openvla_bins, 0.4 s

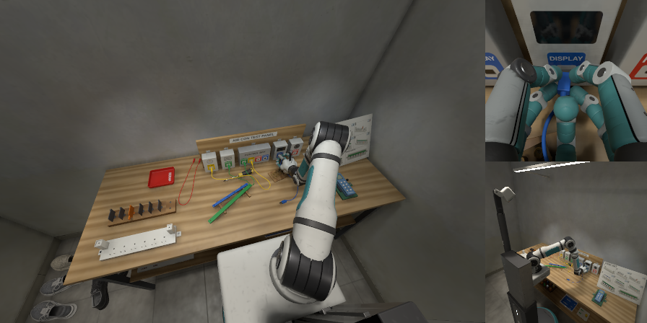R 257 -20 1109, -21 -44 87, 64 61 47, 22, tips 0 -21 147, 18 -6 146, 4 14 148, 12 -17 93, -16 -7 149. Base. Head -14 49. Camera 878, 0 -66 -75

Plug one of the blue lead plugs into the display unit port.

128 128 128 128 128 128 17 128 127 128 129 128 128 129 122 127 128 128 128 133 141 125 128 128 128 128 128
